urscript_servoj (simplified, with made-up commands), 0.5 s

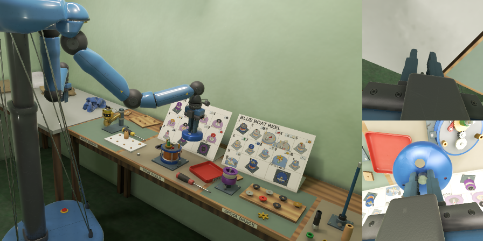R joints 23 40 68 0 -107 138, 608 -442 215, 0 -1 -100, -32 95 -1, 18. L joints 65 -6 118 0 -112 -25, 210 492 129, 0 0 -100, 63 -77 0, 21. Torso joints 749. Base. Camera -349 -1644 862, 55 75 -36, 82 -56 8
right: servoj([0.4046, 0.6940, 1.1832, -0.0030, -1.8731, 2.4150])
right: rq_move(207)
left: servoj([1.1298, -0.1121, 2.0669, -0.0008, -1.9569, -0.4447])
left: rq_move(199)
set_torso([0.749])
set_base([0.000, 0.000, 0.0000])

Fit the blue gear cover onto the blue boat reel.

right: servoj([0.2922, 0.6836, 1.2042, -0.0018, -1.8886, 2.4681])
right: rq_move(255)
left: servoj([1.1311, -0.1121, 2.0668, -0.0005, -1.9567, -0.4459])
set_base([0.004, -0.026, -0.0545])
